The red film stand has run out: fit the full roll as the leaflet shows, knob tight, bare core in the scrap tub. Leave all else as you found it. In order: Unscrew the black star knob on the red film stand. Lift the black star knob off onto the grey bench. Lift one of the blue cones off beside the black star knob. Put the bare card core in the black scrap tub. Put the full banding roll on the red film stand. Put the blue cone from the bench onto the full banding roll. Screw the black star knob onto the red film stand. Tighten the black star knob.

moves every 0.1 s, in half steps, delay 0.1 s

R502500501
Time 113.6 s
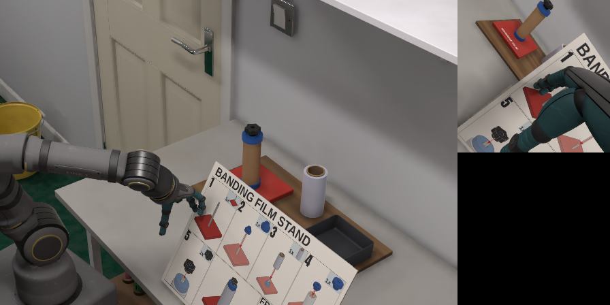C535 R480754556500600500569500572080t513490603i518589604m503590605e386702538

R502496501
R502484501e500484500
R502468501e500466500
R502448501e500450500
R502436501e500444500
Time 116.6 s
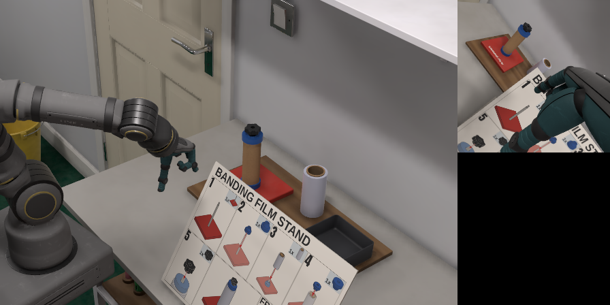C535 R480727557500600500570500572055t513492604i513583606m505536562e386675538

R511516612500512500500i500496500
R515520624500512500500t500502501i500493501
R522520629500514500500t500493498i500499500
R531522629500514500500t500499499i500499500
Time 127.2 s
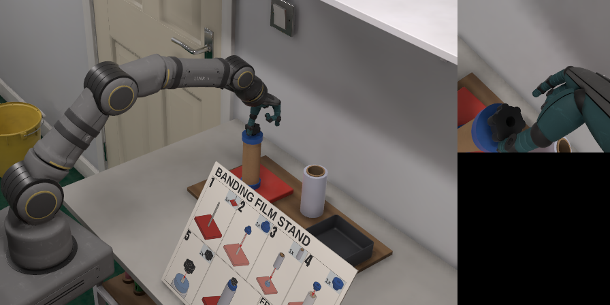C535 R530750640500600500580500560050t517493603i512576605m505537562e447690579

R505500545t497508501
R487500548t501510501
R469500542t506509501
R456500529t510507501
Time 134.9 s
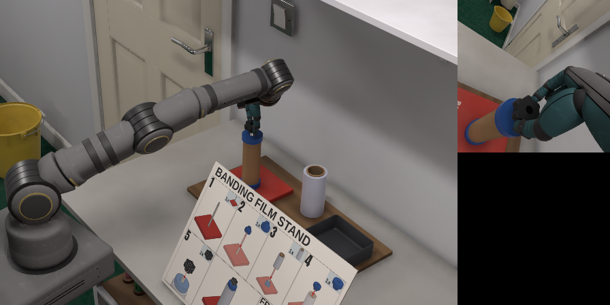C535 R521748639500600500474500596017t514519605i512559605m505538553e463711577

R461454540500522500500
R433470567500524500500
R418508583500524500500
R414548586500524500500t500510498i501490498
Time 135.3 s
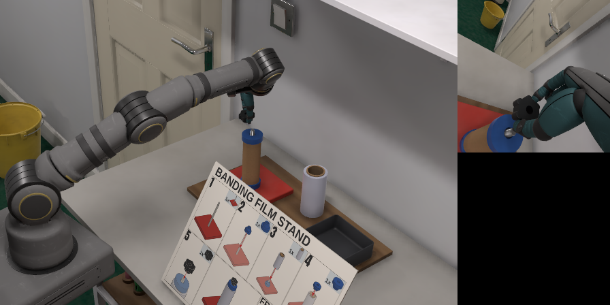C535 R516743644500600500483500599017t514519605i512559605m505538553e459702575

R427582573500524500500t500512497i502488497
R443608559500524500500t500514496i502486496
R455624547500522500500t501516496i503484496
R461630540501522498500t501518495i502483495
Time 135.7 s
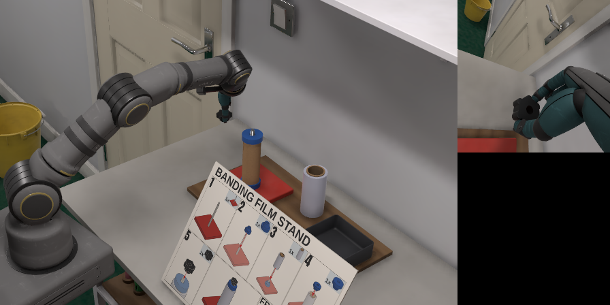C535 R503753657500600500497500600016t513519605i513559605m505538553e453694576

R464632536501520498500t502520494i503481494
R466634533501518498500
R472630527500514500500
R481620519500510500500
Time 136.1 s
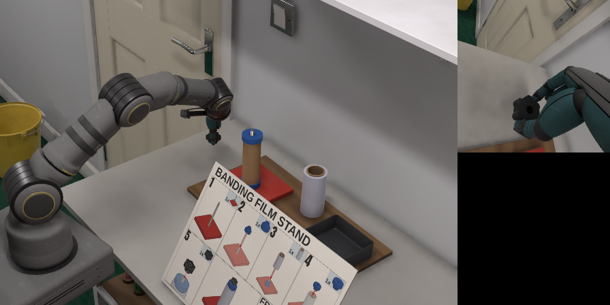C535 R497775663500600500509500600015t513520604i513558605m505538553e453697580

R489598510
R496574502
R498546499
R500524500t501513497i501487497
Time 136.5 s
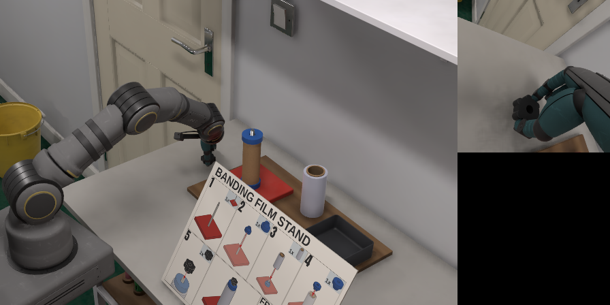C535 R494793666500600500513501599015t513520604i513559605m505538553e456705584

Rt500508498i500492498
Rt501508498
Ri501491498
R501498498
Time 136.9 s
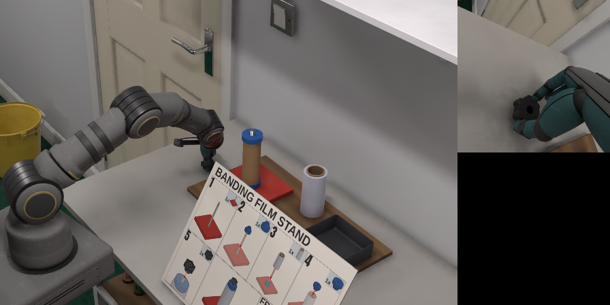C535 R494796666500600500513500599016t513519604i512559605m505538553e457707585

Rt500506499i501494499
Rt500502500i500498500
R500498500500498500500t500499500i500501500
Rt500499500i500501500
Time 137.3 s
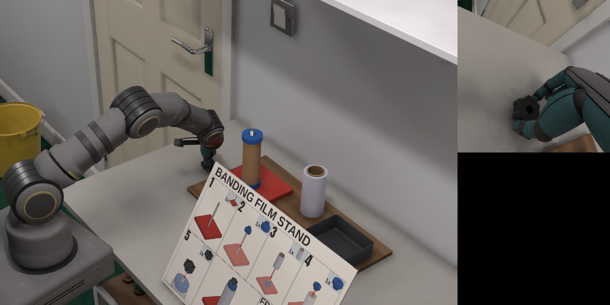C535 R494796666500600500513500599017t513519604i513559605m505538553e457707585

R500496500t500498500i500502500
R501492498t500498500i500502500
R501482498t500493500i500507500m500499502
R501462498t500489500i500511500m500499505
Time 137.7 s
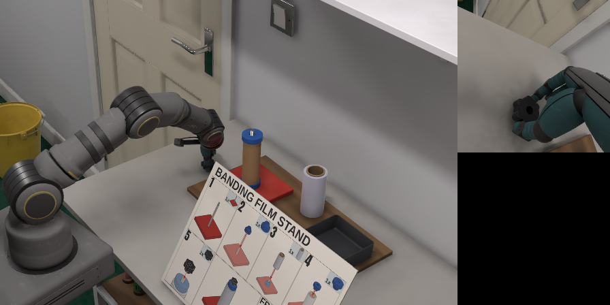C535 R494796666500600500512500599020t513517604i513562605m505538553e457707585

R500446500t500486500i500514500
R500442500m500500505
R500450500m500500505
hold
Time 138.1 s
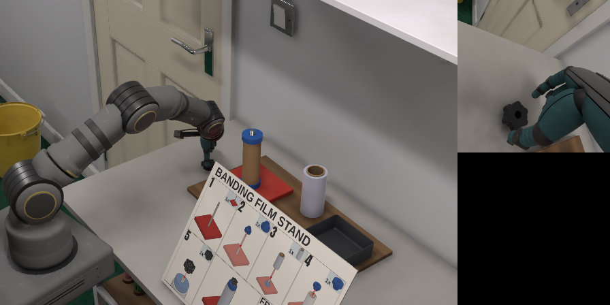C535 R494789666500600500512500599039t513504605i512575606m505537558e455703584

R501484498m500500503
hold
hold
R500500500
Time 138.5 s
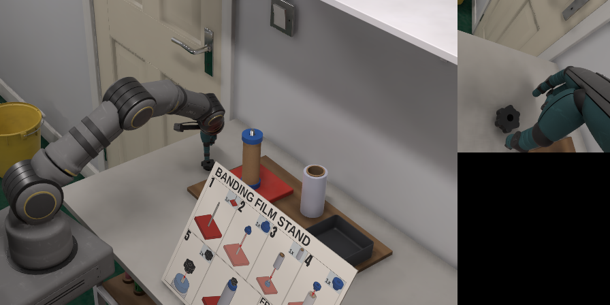C535 R494785666500600500512500599043t513501604i512577605m505537562e454701583

hold
hold
hold
R500500500
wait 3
Rt500498500i501503500m500500504
Rt500495500i502507500m499504519
Rt500491499i504510499m498523537
Rt500490499i504509499m498543538
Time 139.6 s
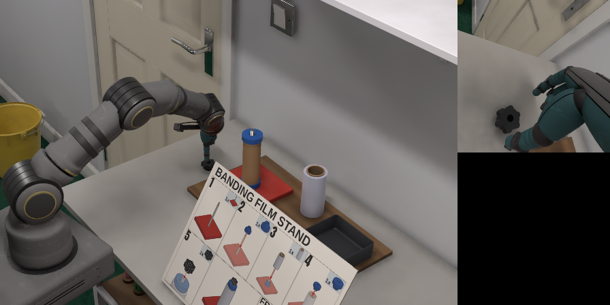C535 R494785666500600500512500599046t513500604i513580606m505536568e454701583

Rm499549524
Rm500529507
Rm500517500
hold
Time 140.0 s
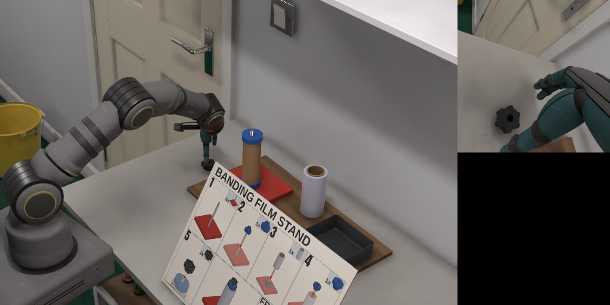C535 R494785666500600500512500599080t513490603i517589604m503583606e454701583

Rm500505500
R500492500t500507501i501497501m500495500
R501466498t500504501i501496501m500495500
R502434497500504500500t500507501i500496501
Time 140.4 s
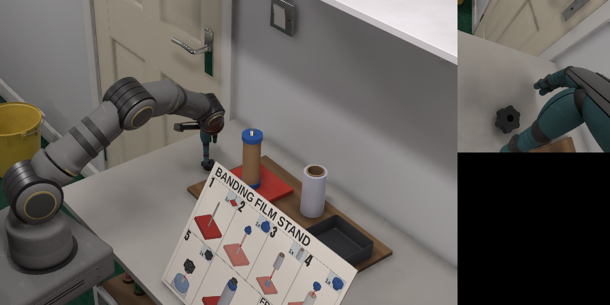C535 R494785666500600500512500599080t513491604i517588604m503588605e454701583

R509406489500514500500i500495500m500496500
R516392482502526501500t500505501i500498501m500499500
R526398474502536501500t500511501i500493501m500496500
R531408469500542500500t500501500i500499500m500499500
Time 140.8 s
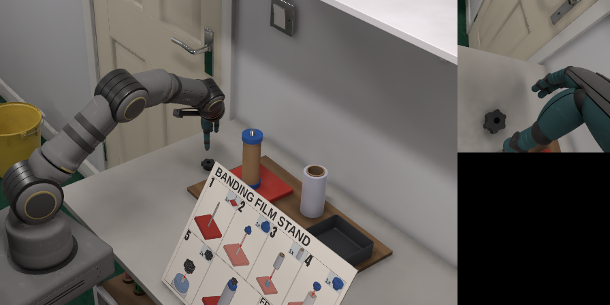C535 R495772665500600500518500598072t513498605i518583606m503582605e450694581

R532418468500546500500t500507500i500494500m500497500
R533422469500546500500t500495499i500503499m501500500
R535426465500548500500i500501499m501500500
R541432460500546500500m500501500
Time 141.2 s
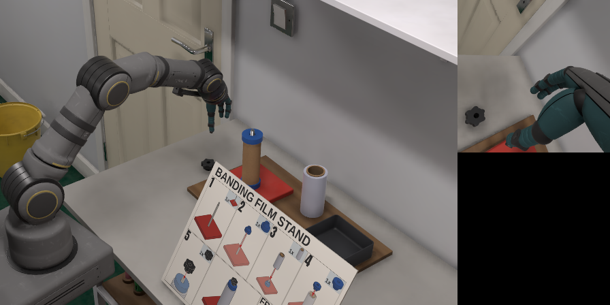C535 R500758660500600500542500591063t513503605i518578606m503580605e442686580

R549444450500546500500
R561460439500546500500
R572478429498544499500
R577494425498542499500
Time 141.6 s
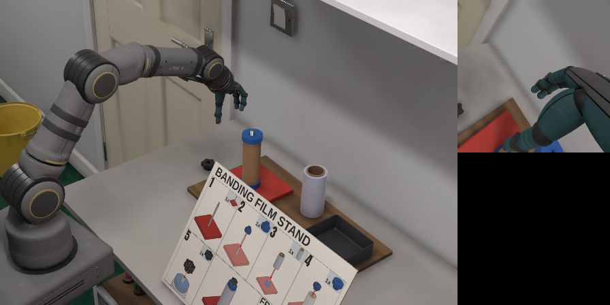C535 R508748653500600501564500577069t513498604i518580605m503581605e437683579

R566502435498534499500
R549504450500524500500
R528504470500514500500
R514502485
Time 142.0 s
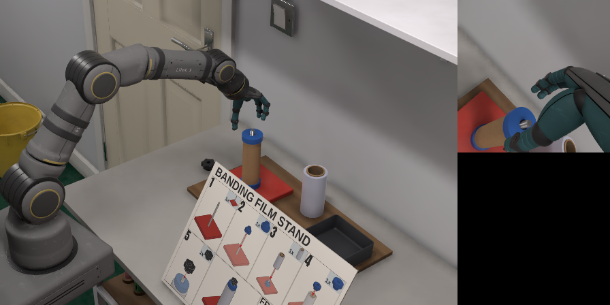C535 R519747642500600500579500562070t513498604i518580605m503581605e438683579

hold
hold
Rt500501500i500499500
R503510499i500498500
R503522499t500507501i500495501m500498500
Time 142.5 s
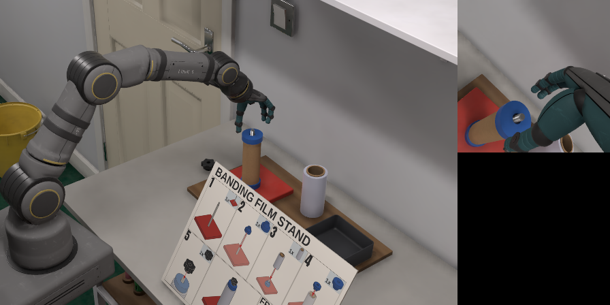C535 R521748640500600500580500559069t513499604i518580605m503581605e438683579

R503534499t500502500i500498500
R503538499t500504500i500497500
R500534500t500511500i500493500m500496500
R500526500t500501500i500499500m500499500
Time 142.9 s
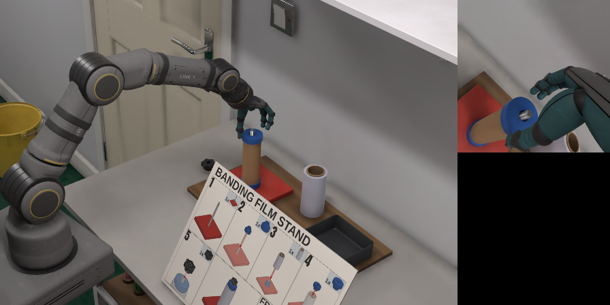C535 R521753640500600500580500559062t513503605i518576605m503579605e439684579

R500516500t500497500i500502500m500499500
Rt500493500
Rt500496500i500503500
hold
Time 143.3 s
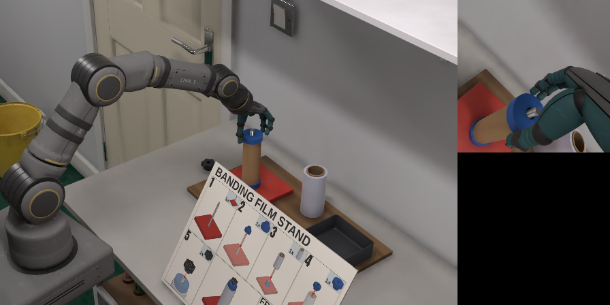C535 R521756640500600500580500559062t513502605i518576605m503578605e440685580

hold
Ri500498500m500497500
Rt500502500i500496500m500495500
Ri500496500
Rt500502500i500496500m500495500
Rt500503500i500496500m500495500
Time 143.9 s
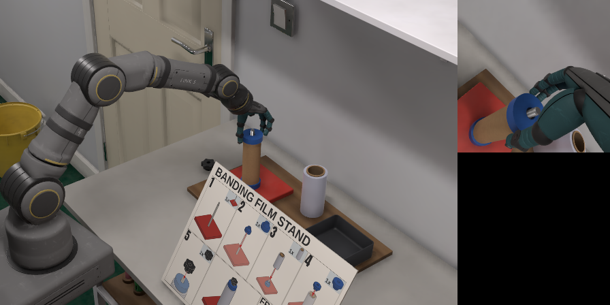C535 R521756640500600500580500559058t513503605i518574605m504573605e440685580

Ri500496500m500495500
Ri500496500m500495500
Rt500503500i500495500m500495500
Ri500495500m500495500
